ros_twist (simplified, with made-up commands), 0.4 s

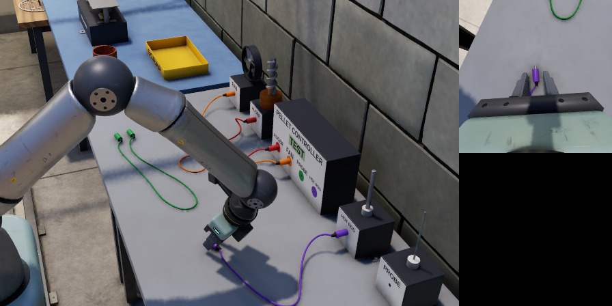R 514 -25 28, -25 43 -87, 87 50 0, 32. Base. Camera 184 -965 925, 30 77 -56, 93 -36 1

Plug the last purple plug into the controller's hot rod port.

twist: {linear: {x: -0.003, y: 0.002, z: -0.022}, angular: {x: 0.00, y: 0.00, z: 0.00}}
gripper: {position: 0.032}
cmd_vel: {linear: {x: 0.000, y: 0.000}, angular: {z: 0.000}}
